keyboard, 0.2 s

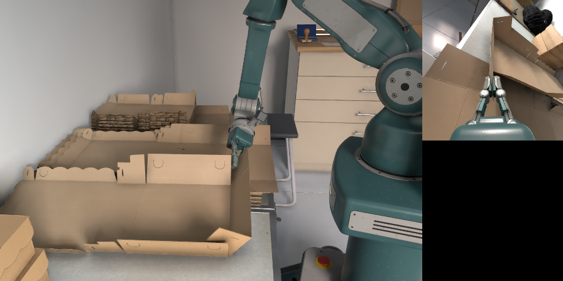R 55 428 765, -18 43 -88, -83 -55 -10, 0. Base. Camera 499, -1 43 90, 100 2 0

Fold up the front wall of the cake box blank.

> a1 k1 e3 l7
